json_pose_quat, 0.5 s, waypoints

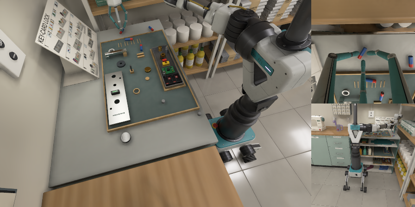R 579 -692 894, 0 0 -100, -86 52 0, 28, tips 0 -21 200, 18 10 199, -17 10 199. Base. Camera 553 309 1466, -7 -53 -84, -97 24 -7
{"arm": {"position": [0.579, -0.692, 0.894], "rotation": [0.001, 0.492, -0.870, 0.000], "gripper": 0.028, "thumb": [0.000, -0.021, 0.200], "index": [0.018, 0.010, 0.199], "middle": [-0.017, 0.010, 0.199]}, "base": [0.000, 0.000, 0.000]}

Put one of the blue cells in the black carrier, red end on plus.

{"arm": {"position": [0.580, -0.692, 0.870], "thumb": [0.000, -0.020, 0.199], "middle": [-0.018, 0.010, 0.199]}}
